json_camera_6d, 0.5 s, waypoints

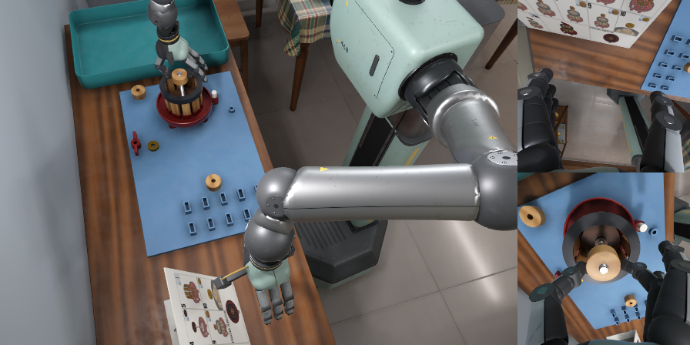R -244 -302 1303, 2 48 88, 100 -4 0, 43, tips 0 -32 145, 23 78 145, 0 29 146, -23 78 145. L 7 211 843, -4 49 87, -40 -80 44, 126, tips 0 76 145, 23 -74 147, 0 -74 147, -23 -74 147. Base. Camera 1183, 4 -49 -87
{"right": {"position": [-0.244, -0.302, 1.303], "rotation": [-0.030, -0.877, 0.479, 0.999, -0.037, -0.004], "gripper": 0.043, "thumb": [0.000, -0.032, 0.145], "index": [0.023, 0.078, 0.145], "middle": [0.000, 0.029, 0.146], "ring": [-0.023, 0.078, 0.145]}, "left": {"position": [0.007, 0.211, 0.843], "rotation": [-0.915, 0.332, -0.230, -0.402, -0.804, 0.439], "gripper": 0.126, "thumb": [0.000, 0.076, 0.145], "index": [0.023, -0.074, 0.147], "middle": [0.000, -0.074, 0.147], "ring": [-0.023, -0.074, 0.147]}, "base": [0.000, 0.000, 0.000]}

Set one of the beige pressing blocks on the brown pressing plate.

{"right": {"position": [-0.246, -0.279, 1.344], "rotation": [-0.031, -0.877, 0.480, 0.999, -0.036, -0.002], "gripper": 0.028, "thumb": [0.000, -0.023, 0.143], "index": [0.023, 0.079, 0.144], "middle": [0.000, 0.016, 0.144], "ring": [-0.023, 0.079, 0.145]}, "left": {"position": [0.007, 0.212, 0.843], "rotation": [-0.915, 0.332, -0.230, -0.402, -0.804, 0.439], "gripper": 0.126, "thumb": [0.000, 0.076, 0.145], "index": [0.023, -0.074, 0.147], "middle": [0.000, -0.074, 0.147], "ring": [-0.023, -0.074, 0.147]}, "base": [0.000, 0.000, -0.001]}
